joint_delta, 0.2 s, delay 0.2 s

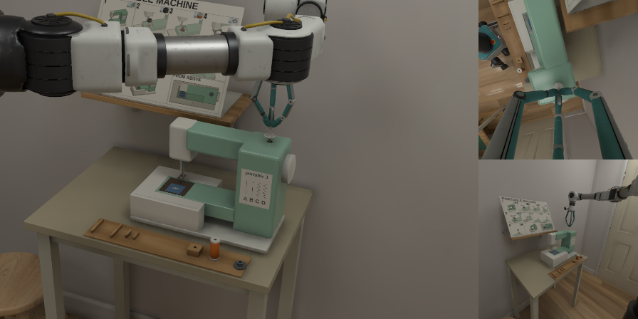R joints 88 82 -89 70 -91 89 -125, 463 -628 1115, 0 -1 -100, 39 -92 1, 1, tips 0 -5 199, 7 4 199, -6 4 199. Torso joints 530. Base. Camera -945 -427 1757, 88 -8 -47, -6 -100 6

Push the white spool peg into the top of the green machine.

R495500499499501495499499t500506498i489495496m510496496 B500500500
